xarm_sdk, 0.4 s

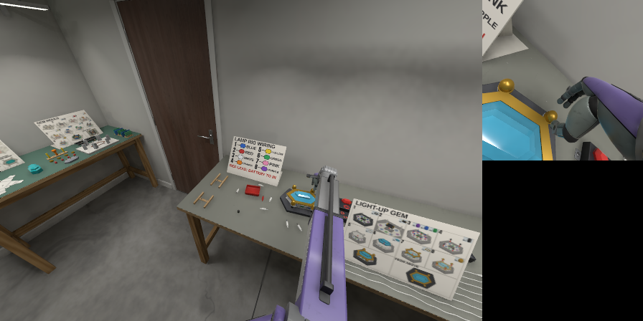R 683 -472 970, 0 0 -100, 87 -50 0, 35, tips 15 23 122, 24 72 123, 6 73 123, -9 31 78, -18 32 70. Base. Camera 42 151 1703, 80 -17 -57, -21 -98 0
arm.set_servo_cartesian([683.1, -472.2, 970.3, 179.9, 0.2, 60.0])
arm.set_gripper_position(316)
arm.move_thumb(14.8, 22.6, 121.7)
arm.move_index(23.8, 71.8, 122.8)
arm.move_middle(6.0, 72.5, 122.7)
arm.move_ring(-8.6, 31.2, 78.4)
arm.move_little(-18.1, 31.8, 70.5)
base.move(0.0, 0.0, 0.0)

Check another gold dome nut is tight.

arm.set_servo_cartesian([682.8, -471.1, 963.8, 179.8, 0.1, 59.9])
arm.set_gripper_position(314)
arm.move_thumb(15.0, 22.8, 121.7)
arm.move_index(23.7, 72.0, 122.6)
arm.move_middle(6.0, 72.4, 122.7)
arm.move_ring(-8.7, 30.9, 77.9)
arm.move_little(-18.2, 32.1, 70.2)
